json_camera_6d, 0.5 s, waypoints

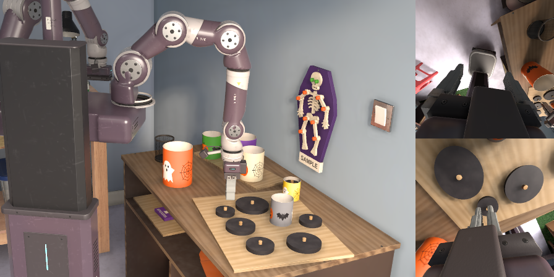R 71 178 1722, -3 94 33, 2 33 -94, 14. L -401 -147 1994, -3 94 33, 99 6 -8, 94. Base. Camera 807, 3 -94 -33
{"right": {"position": [0.071, 0.178, 1.722], "rotation": [1.000, 0.020, 0.023, 0.015, 0.333, -0.943], "gripper": 0.014}, "left": {"position": [-0.401, -0.147, 1.994], "rotation": [0.097, -0.324, 0.941, 0.995, 0.064, -0.081], "gripper": 0.094}, "base": [0.000, 0.000, 0.000]}

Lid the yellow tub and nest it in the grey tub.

{"right": {"position": [0.057, 0.192, 1.718], "rotation": [1.000, 0.029, -0.001, -0.011, 0.332, -0.943], "gripper": 0.014}, "left": {"position": [-0.401, -0.147, 1.995], "rotation": [0.097, -0.324, 0.941, 0.995, 0.064, -0.081], "gripper": 0.094}, "base": [0.000, 0.000, 0.000]}
